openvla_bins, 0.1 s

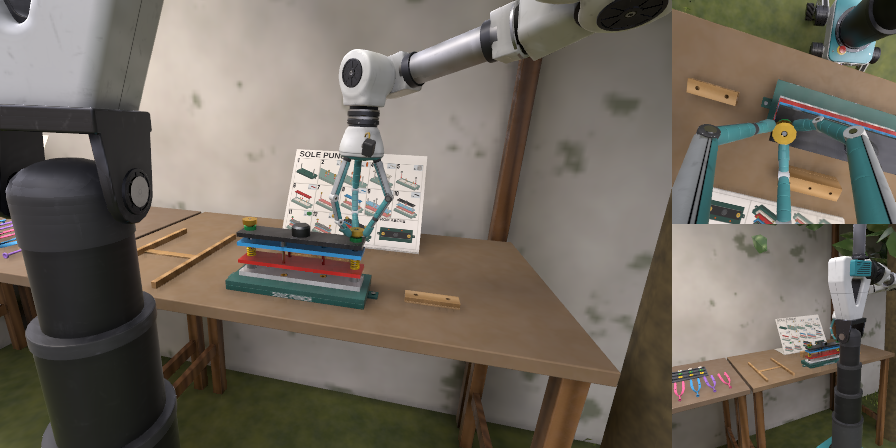R 43 12 681, -4 96 29, -90 -16 41, 25, tips 0 -19 199, 16 10 199, -17 9 199. Base. Camera 351, 4 -96 -29

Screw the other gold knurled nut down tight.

128 128 128 128 128 128 15 128 128 128 128 128 128 128 128 128 128 128 128
